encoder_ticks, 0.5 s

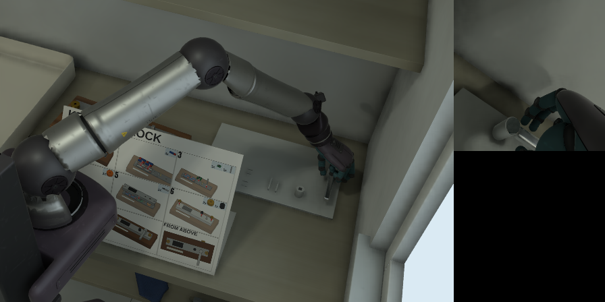R joints 30 70 -6 57 139 -34 -100, 609 -436 855, 0 0 -100, 18 -98 0, 28, tips 15 25 124, 24 68 125, 6 68 125, -10 41 66, -22 39 60. Torso joints 738. Base. Camera -408 -542 1938, 63 26 -73, 46 -88 9
2387,2843,1983,2700,3630,1659,907,28,15,25,124,24,68,125,6,68,125,-10,41,66,-22,39,60,738,0,0,2048

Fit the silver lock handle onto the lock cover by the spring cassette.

2383,2850,1975,2697,3636,1664,908,19,15,29,125,23,63,125,6,63,125,-10,41,66,-21,39,60,738,0,0,2048
